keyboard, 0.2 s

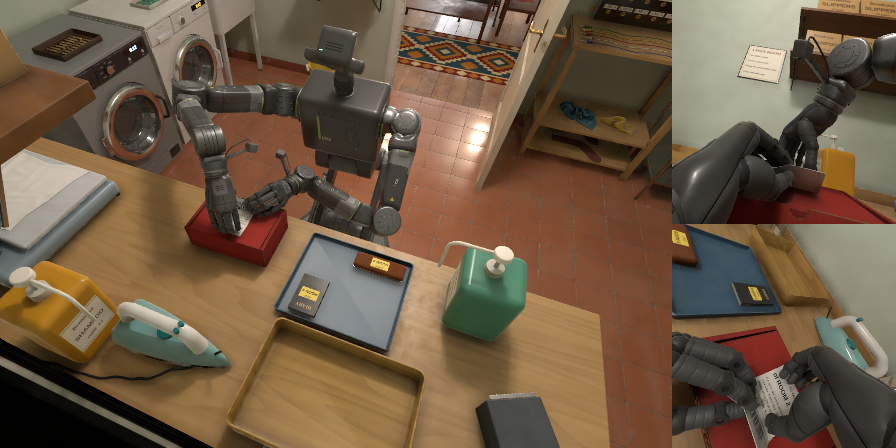R -262 796 663, -2 100 8, 28 8 -96, 50, tips 16 15 124, 21 80 125, 4 80 125, -12 81 121, -28 82 109. L -228 787 711, -83 15 -53, -27 73 63, 0, tips 14 -40 124, 20 -55 126, 4 -55 124, -12 -54 121, -28 -53 109. Base. Camera 897, 2 77 63, 100 -3 0

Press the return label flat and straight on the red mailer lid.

R> z5 L> z10 thumb 1 6 0 index 0 -6 -1 middle 0 -5 0 ring 0 -6 0 little 0 -6 0
